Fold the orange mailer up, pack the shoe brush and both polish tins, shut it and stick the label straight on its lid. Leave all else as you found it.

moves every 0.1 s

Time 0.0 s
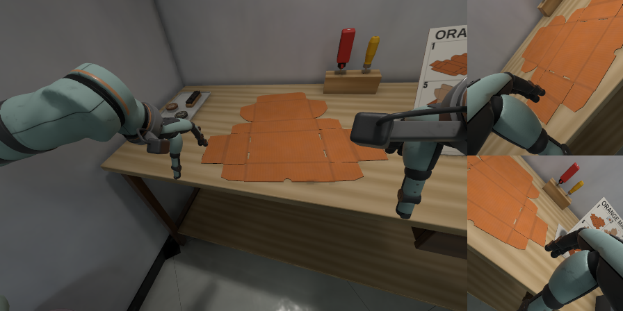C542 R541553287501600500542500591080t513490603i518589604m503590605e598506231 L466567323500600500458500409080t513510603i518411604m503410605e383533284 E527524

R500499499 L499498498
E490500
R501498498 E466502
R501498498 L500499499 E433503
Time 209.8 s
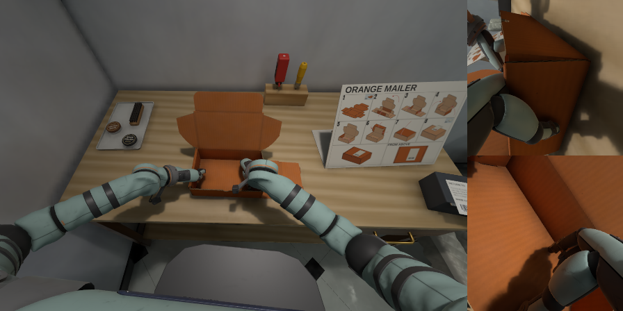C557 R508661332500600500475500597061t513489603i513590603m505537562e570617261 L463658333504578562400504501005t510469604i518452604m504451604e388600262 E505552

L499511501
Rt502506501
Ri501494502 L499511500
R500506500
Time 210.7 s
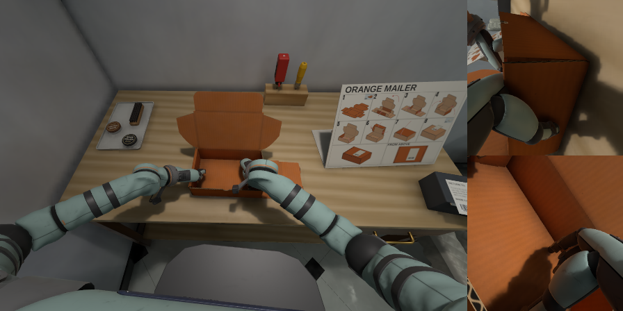C557 R508661332500600500475500597061t513489602i513590603m505537562e570617261 L464658333504578562400504501005t510469604i518452604m504451604e388600262 E505552

hold
L498511501
L498512501
hold
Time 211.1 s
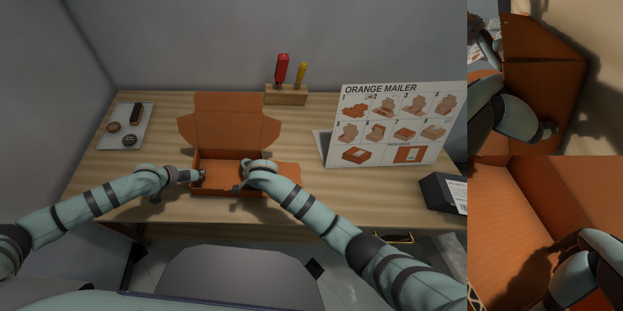C557 R508661332500600500475500597061t513489602i513589604m505537562e570617261 L463658334504579562400504501005t510469604i518452604m504451604e388600263 E505552

Ri500493502
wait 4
Ri500493502
Ri500492502
Ri500491502
Ri500490502
Ri501489502
R500506500500501500500i501488503
Ri501488503
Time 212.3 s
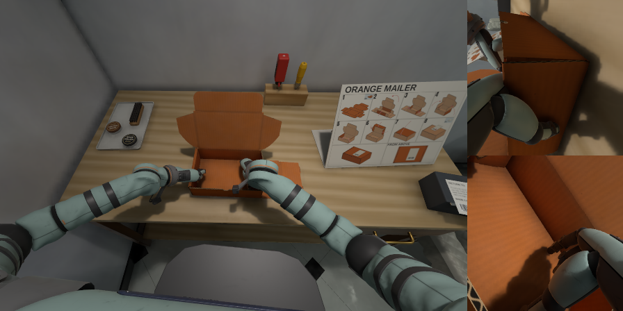C557 R508661332500600501475499597060t513489602i513588604m505537562e570617261 L463658334504579562400504501005t510469604i518452604m504451604e388600263 E505552

Ri501486503
hold
R500497500t501508502i500489501 Lt505483494i499508497m500504499
R500478500t500513498i499484491 Lt506473487i499515493m500508497
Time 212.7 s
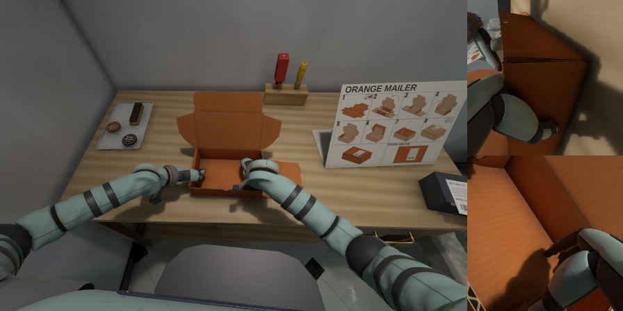C557 R509659332500600501475499597050t514495604i513577605m505537562e570617260 L463658333504579562400504501004t510469604i517452604m504451604e388600262 E505552

R500459500500497500500t499516489i499488486 L499511501t507467482i499519491m500510496
R503451499501492500500t499513488i500493488e511494508 Lm500510495
R509455498502488501500t500510490i500500494 L499511500504501501500
R515463498502485501500t500503495i501498498 Li499519490
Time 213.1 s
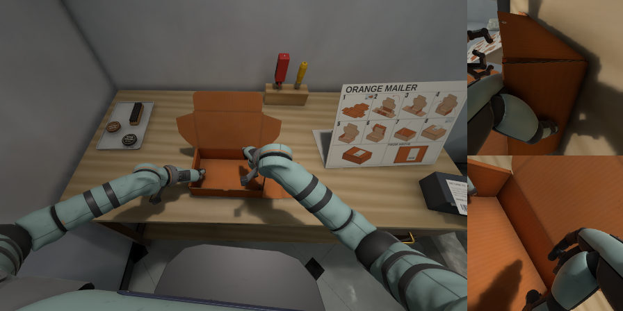C557 R512640331498600503463496593029t513511592i513568591m505537562e575615262 L464658333503579561400503501003t510468604i517453604m503452604e388600262 E505552

R521473498502483501500t500502498
R526486499502482501500t500504499
R532494500501482501500t501511498i501492498m500500498 L499510501
R536498501501482501500t500502500i500498500m500499500 L499510501504501501500
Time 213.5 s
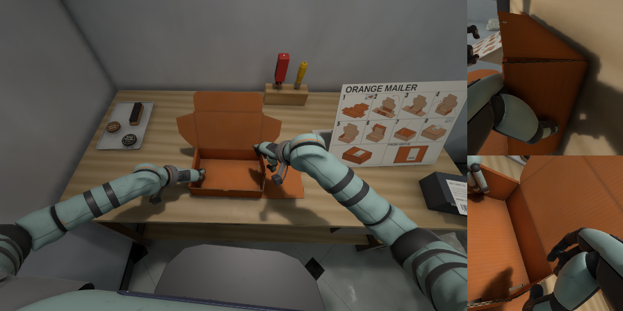C557 R524635330496600506440493580019t514518590i514563590m505537561e590609262 L463658333503579562400503501003t510468604i518453604m503452604e388600262 E505552

R539499502501483501500t500497501i499501501m500500501
R539501502500483501500m500500501 L499510500
R539506504500483502500t500497500
R539515508501483502500i500501500 L499510500503501501500
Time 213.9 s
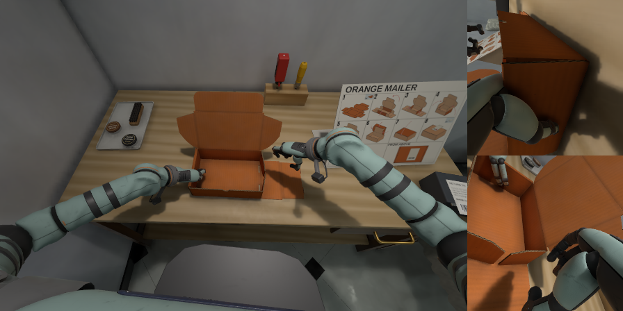C557 R541637331493600506422491561025t513513591i513565591m505537562e606600259 L463658333503579562400502501003t510468604i518453604m503452604e388601262 E505552

R538525509501484501500
R534531507500486500500e501501496
R528536503500490500500 L499509500504501501500
R521542501500495500500
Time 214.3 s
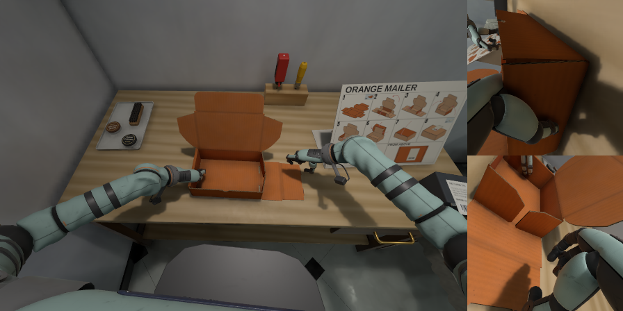C557 R555652333490599504412489546025t513513590i513566591m505537562e607600257 L464658333502578562400501502003t510468604i518453604m503452604e388601262 E505552

R514535500
R505517499
R500504500
hold
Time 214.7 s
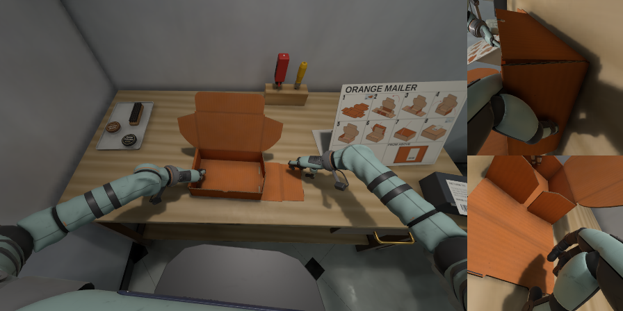C557 R557659333490599504412490546025t513513590i513566591m505537562e605603256 L464658333502578562400501502003t510468604i518453604m503452604e388601261 E505552

hold
R500501492500503500500
R501504485500505500500
R500509488 L499510500
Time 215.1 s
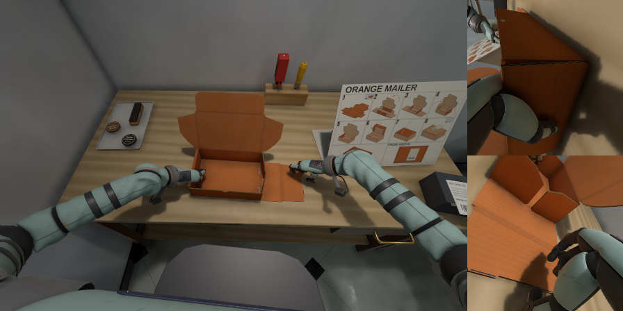C557 R558661329491599505414489550025t513513590i513566591m505537562e606603252 L464658333502578562400501502003t510468604i518453604m503452604e388601261 E505552

R499512496500501500500
R497509500
R495504501
R494501501 L498510500
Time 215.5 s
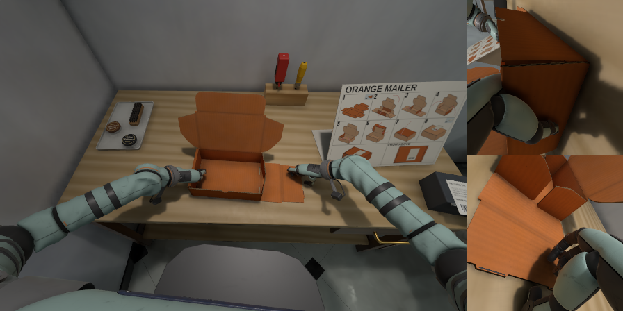C557 R557664329491599505414489550025t513513590i513566591m505537562e605605251 L464659333502578562400501502003t509468604i518453604m503452604e389601262 E505552

R493500501
R493499501
R494499501
R496499501
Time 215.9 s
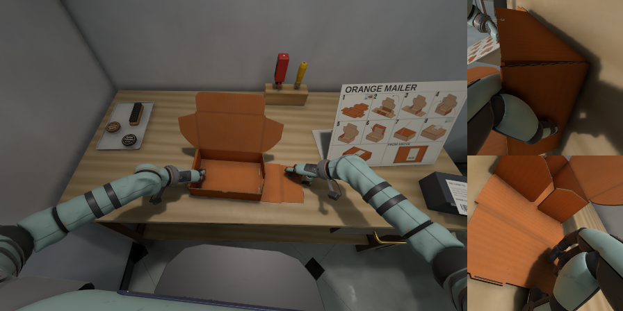C557 R555664329491599505414490550026t513512590i513566591m505537562e604605252 L463659333502578562400501502003t509468604i518453604m503452604e388601262 E505552

hold
Rt501501500
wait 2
R496500501
R495500501
R495500501t502502500
hold
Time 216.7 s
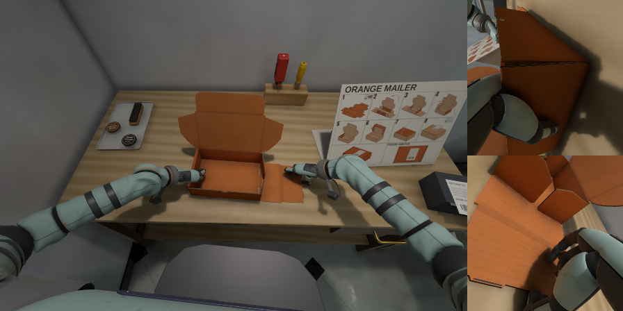C557 R554664329491599505414490550027t512511591i513566591m505537562e603606252 L463659333502578562400501502003t509469604i518454604m503452604e388601262 E505552

hold
R495500501t503503499
R494500501t503504499
hold
Rt503505499
hold
Rt504505498
R495499501t504506498
R495496501
R494492501501500502500t504505498
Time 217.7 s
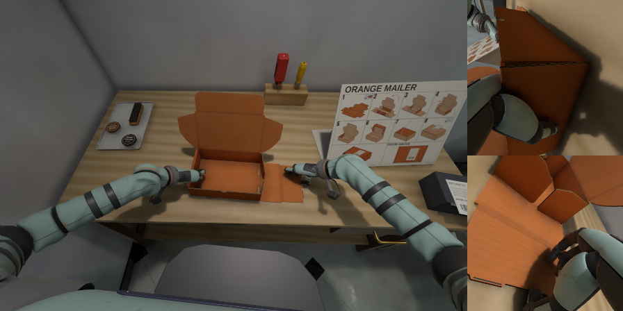C557 R554664329491599505414490550026t513512591i513566591m505537562e603605252 L463659333502578563400501502003t509469604i518454604m503452604e388601261 E505552

R493485501502501504500
R493480501503501506500t505506497
R491478501505500508500
R491480501505500509500
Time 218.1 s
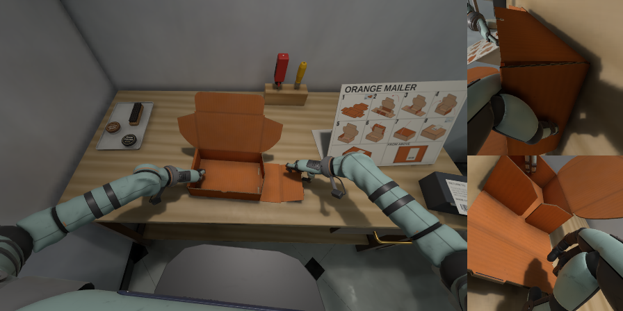C557 R553656329483598510415480549025t514514590i513566591m505537562e606604250 L463659333502578563400501502003t509469604i518454604m503452604e388601262 E505552

R493488501503501507500
R495496501
Rt502501499
Rt501500500
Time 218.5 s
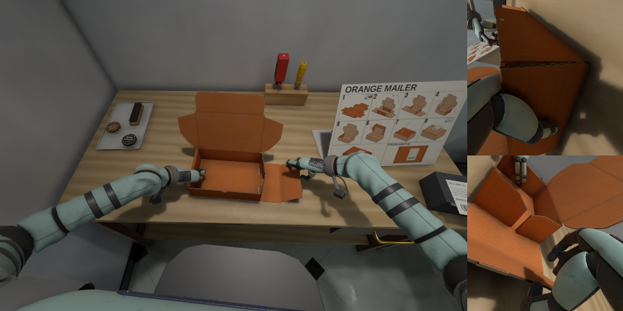C557 R552653330478597513417474549022t516517589i513566591m505537562e606605248 L463659333502578563400501502003t509469604i518454604m503452604e388601262 E505552

R499502500499500499500t500499500
R507510497496501493500t500498501
R515519494494502489500
R513522495497502494500t499498501
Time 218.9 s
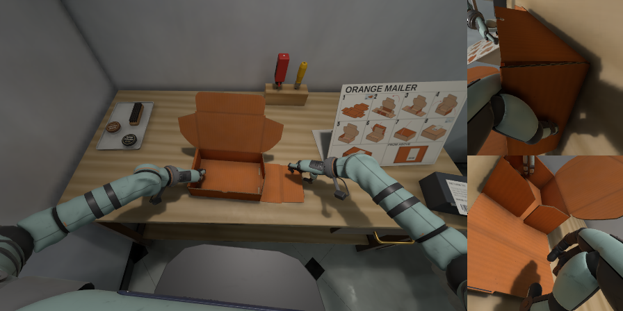C557 R556657328486599508415484551023t516515589i513566591m505537562e608604248 L464659333502578563400501502003t509469604i518454604m503452604e389601261 E505552

R505521499501501501500t498498501
R498514500501500503500
R493505501
R491501502
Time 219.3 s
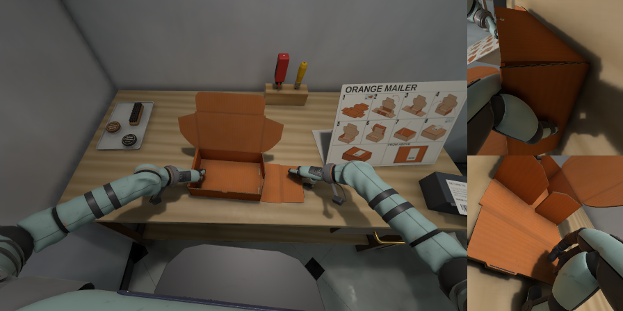C557 R556664327484598509416482551025t514513590i513566591m505537562e605606247 L463659333502578563400501502003t509469604i518454604m503452604e388601261 E505552

R491499502t499500500
R491499501
R492498501
R494493501
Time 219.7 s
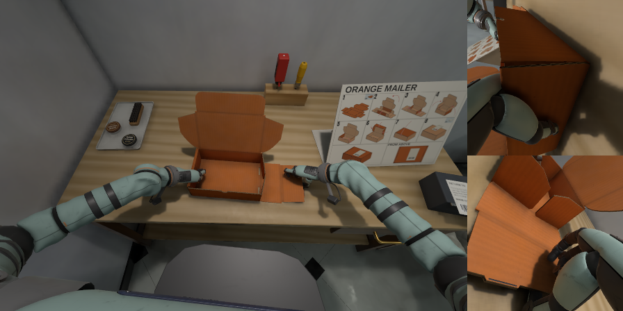C557 R552663328484598509416482551025t513513590i513566591m505537562e604607248 L463659333502578563400501502003t509469604i518454604m503452604e389601261 E505552

R496486501
R497483501501500501500
R497483501501500502500
R497483501502500504500
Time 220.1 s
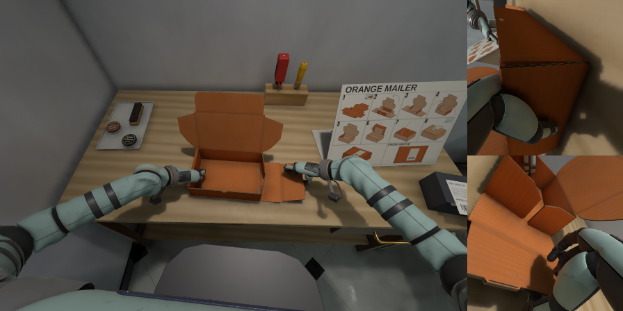C557 R551657328483598510416480551025t513513590i513566591m505537562e606605248 L463659333502578563400501502003t509469604i518454604m503452604e389601261 E505552

R497485501503500505500
R498490500502500504500
hold
hold
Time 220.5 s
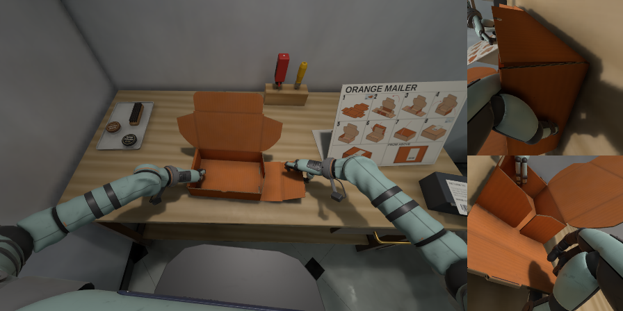C557 R550653328478597513418474550025t513513590i513566591m505537562e607605247 L463659333502578563400501502003t509469604i518454604m503452604e389601261 E505552

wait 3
R499500502
Rt501499500
hold
hold
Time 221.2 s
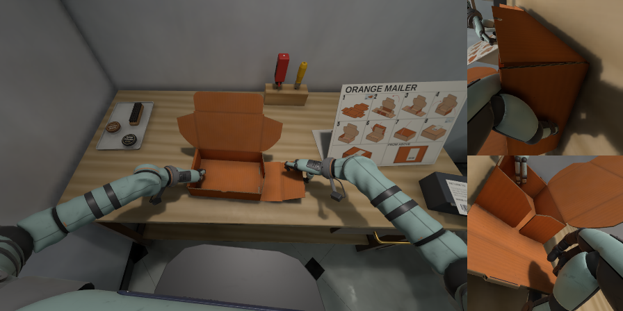C557 R550653328478597513418474550026t514512591i513566591m505537562e607605247 L463659333502578563400501502003t509469604i518454604m503452604e389601261 E505552

R497492500504500506500
R494485500507500512500t500501500
R490482500508500514500
R485480501509500514500
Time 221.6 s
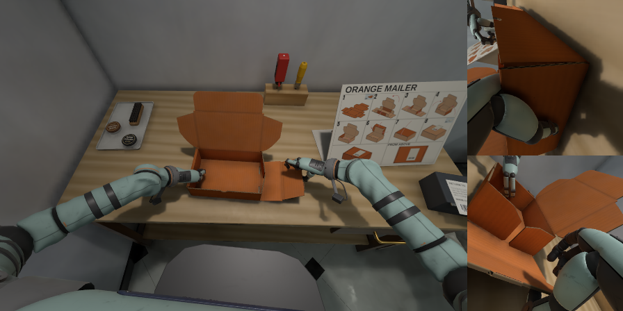C557 R547648328464591521422459547026t514512591i513566591m505537562e605608243 L463659333502578563400501502003t509469604i518454604m503452604e388601261 E505552

R480476502508498512500
R476474502506497510500t500501500
R472474502504496509500
R469477503503494507500
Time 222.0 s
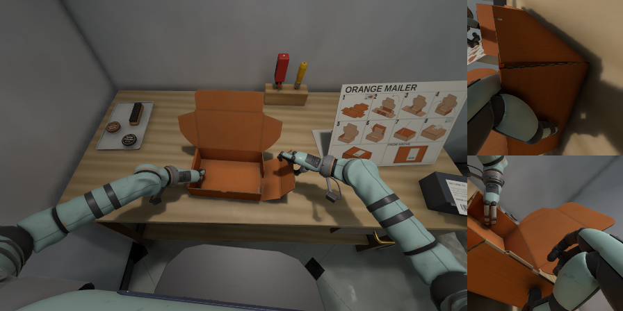C557 R537637329449582528429442540026t513512591i513566591m505537562e601611242 L463659333502578563400501502003t509469604i518454604m503452604e388601261 E505552

R465482503503494506500
R463487503503494506500t500502499
R461493504502496505500
R463498504502498504500
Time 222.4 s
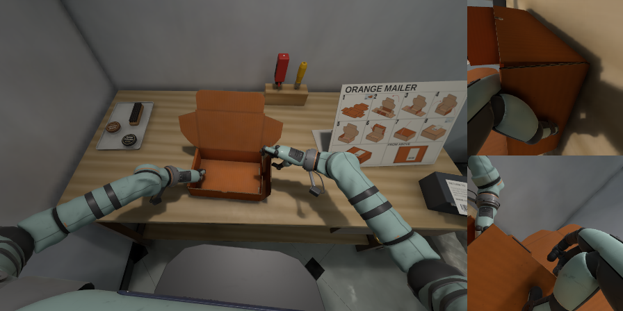C557 R521631330441576526431435531025t513514590i513566591m505537562e594613248 L463659333502578563400501502003t509469604i518454604m503452604e389601261 E505552

R477500502t501500500 L499509500502501500500
R495500501500500500500
R519499500498504497500t500499500
R537498499497509494500t501499501
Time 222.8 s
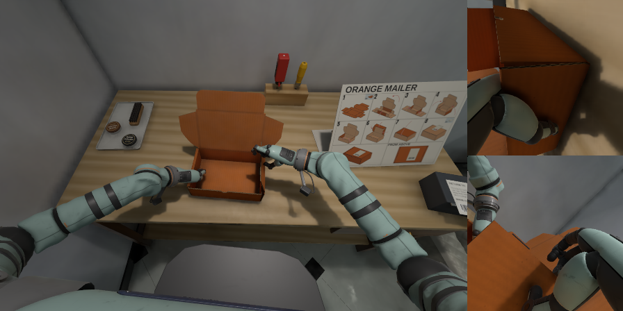C557 R520631330441576527431435533025t514514590i513566591m505537562e593614248 L464659333502578563400501502003t509469604i518454604m503452604e389601261 E505552

R540500499496512492500t500499501
R537503500494512491500t501499501
R533506500493512491500t499500500e520489489
R531507499493512491500e516491489
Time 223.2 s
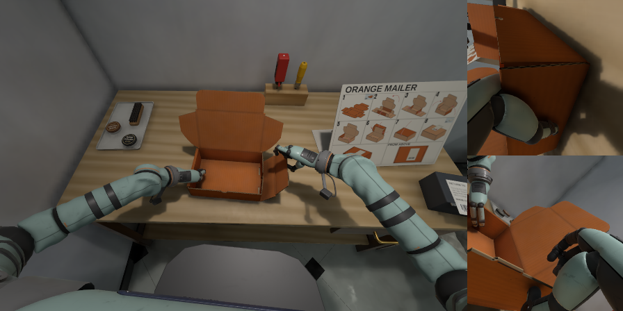C557 R537632330456585530431447550026t514513591i513566591m505537562e604609242 L463659333502578563400501502003t509469604i518454604m503452604e389601261 E505552

R530504494489509494500e518488490
R530499487486507498500
R530498478484506501500
R529498472484505502500
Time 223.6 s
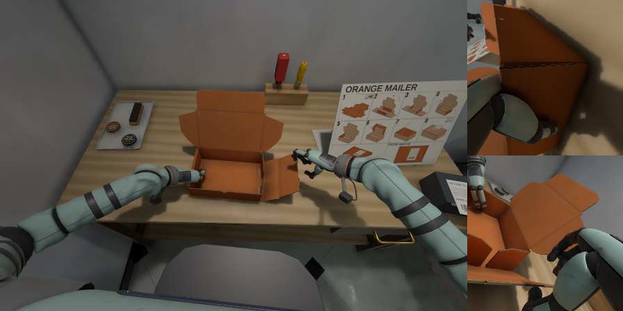C557 R551633323463591518436461567025t513513591i513566591m505537562e613602236 L463658333502578563400501502003t509469604i518454604m503452604e389601261 E505552

R525497474484505502500
R519498480484505502500
R514503490484505504500
R509509498485505506500
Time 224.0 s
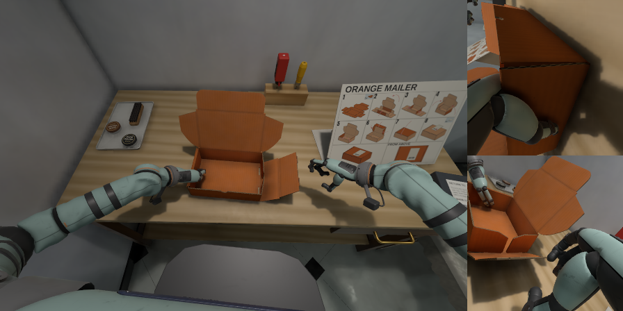C557 R560634314460592499444476579025t513513591i513566591m505537562e621593231 L463658333502578563400501502003t509469604i518454604m503452604e389601261 E505552

R505516502485505508500
R503521502486505507500
R501514501492503504500
hold
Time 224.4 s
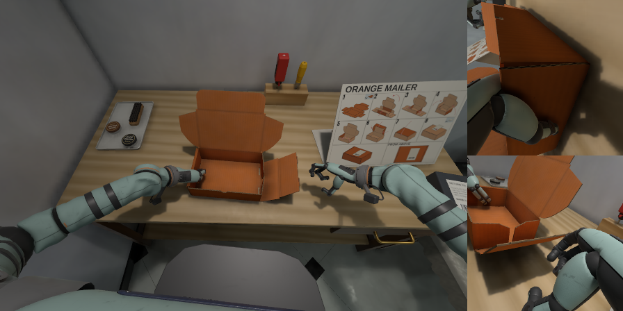C557 R562641313451586486451486586025t513513591i513566591m505537562e619595233 L463658333501578563400501502003t509469604i518454604m503452604e388601261 E505552

hold
hold
Rt500500501i500501502m500500501
Rt501496506i500506508m500501510
Rt502488512i502514513m499508527
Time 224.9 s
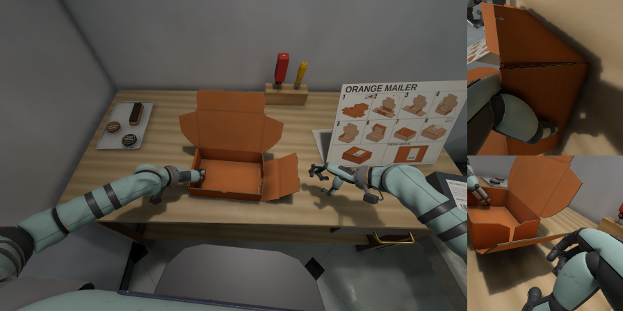C557 R562641313451586486451486586027t513512593i513568595m505536565e619595233 L463658333502578563400501502003t509469604i518454604m503452604e389601261 E505552

Rt501481512i503518510m498532539
Rt500481506i504513505m499550531
Rt498489501m500538516
Rt498495499i502503500m500522502
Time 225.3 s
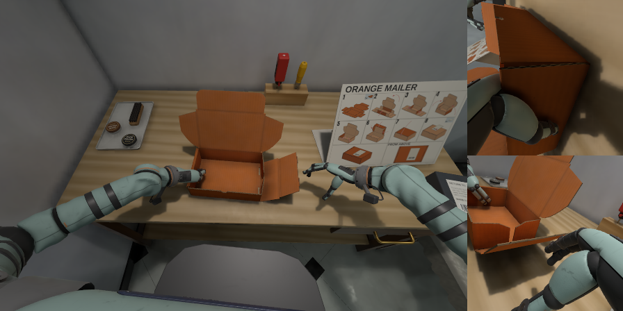C557 R562641313451586486451486586079t514492604i517587605m504579606e619595233 L463658333502578563400501502003t509469604i518454604m503452604e389601261 E505552

Ri501502499m500511499
Rm500507499
R493502501501499499500
R481508501504498498500
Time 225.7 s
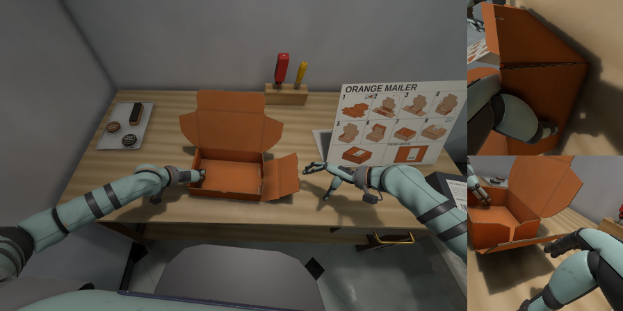C557 R560641313451586486450486586080t512490603i518586605m504589605e619595234 L463658333501578563400501502003t509469604i518454604m503452604e388601261 E505552

R473506503507494497500
R470499506510490495500
R471493508512488494500
R473490507512488494500i500504499 L499510500
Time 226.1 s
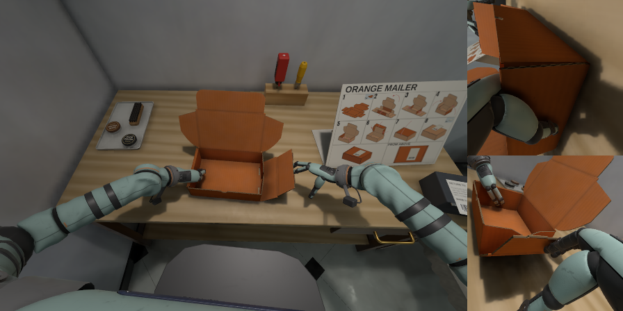C557 R549642315458591493439478576080t512490603i517585605m504590605e614600238 L463658333502578563400501502003t509469604i518454604m503452604e389601261 E505552

R474491507511487494500i500505498
R474494508511486495500i501506498
R474496509511486495500
R475498509510485495500i501505498e485507520
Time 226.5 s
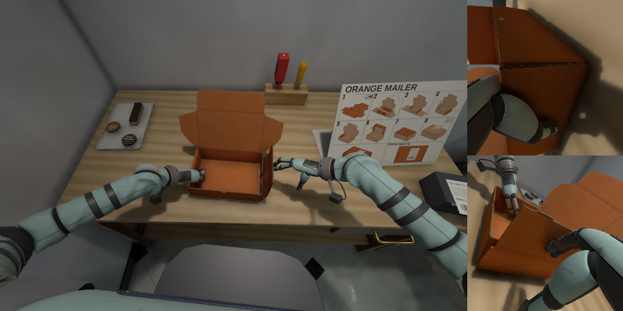C557 R538640319467594501423472557080t512490603i518589604m504590605e610602246 L463659333502578563400501502003t509469604i518454604m503452604e389601261 E505552

R476498509509485494500
R478498509508485493500
R480500509506486491500
R482501509505486489500
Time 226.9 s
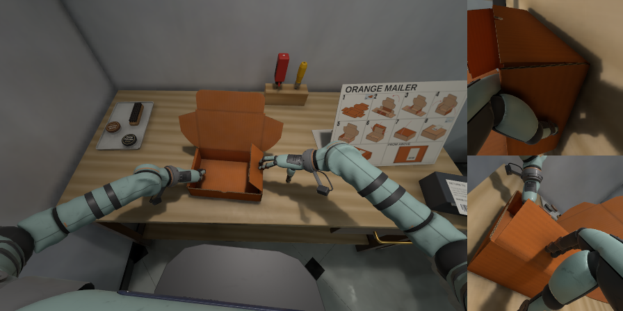C557 R529640323476597506409475535080t512490603i517588605m504589605e604603256 L463659333502578563400501502003t509469604i518454604m503452604e389601261 E505552

R484504508504486488500
R485508507503487487500i501503499
R487513506503489486500i500501500m500504500
R491518505504492487500m500504500
